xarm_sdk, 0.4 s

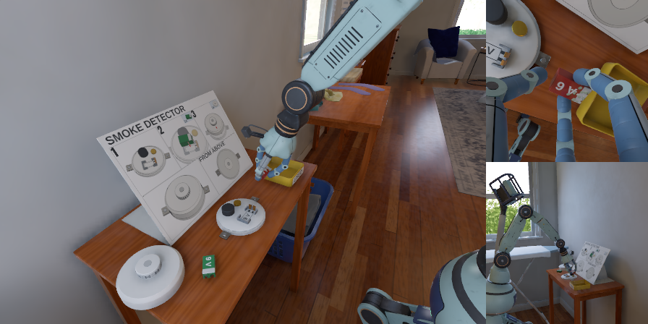R 486 41 93, 39 4 -92, 16 -99 3, 33, tips 0 -34 147, 19 6 150, -19 6 150. Camera 130 507 474, 59 -62 -51, -75 -66 -5
arm.set_servo_cartesian([485.5, 41.4, 93.4, 178.2, -23.1, 10.1])
arm.set_gripper_position(195)
arm.move_thumb(0.0, -33.6, 146.6)
arm.move_index(18.7, 6.2, 149.5)
arm.move_middle(-18.6, 6.4, 149.8)

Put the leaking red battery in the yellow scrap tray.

arm.set_servo_cartesian([504.3, -39.8, 92.2, 175.4, -18.9, 9.8])
arm.set_gripper_position(108)
arm.move_thumb(0.0, -33.3, 146.5)
arm.move_index(4.2, 2.8, 144.1)
arm.move_middle(-3.6, 3.8, 144.4)
